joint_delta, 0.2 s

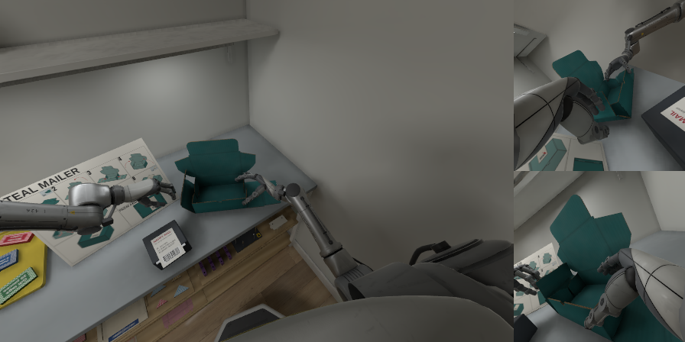R joints 4 12 -5 97 78 -43 3, 601 -117 75, 12 93 -35, 98 -4 20, 93, tips 9 -5 135, 25 104 136, 9 106 135, -4 112 129. L joints 80 56 -129 96 57 30 18, 619 174 113, 11 -37 -92, -28 88 -38, 31, tips 15 -27 134, 25 -74 135, 7 -75 135, -11 -44 71. Torso joints 825. Base. Head -19 48. Camera 127 -24 722, 64 -22 -74, -32 -95 0

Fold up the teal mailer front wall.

R504501499488497493523483t500508501i500498500m498499500r493490503 L466477518429468549533501t500500500i500500500m500500500r499500500 T499 B500500500
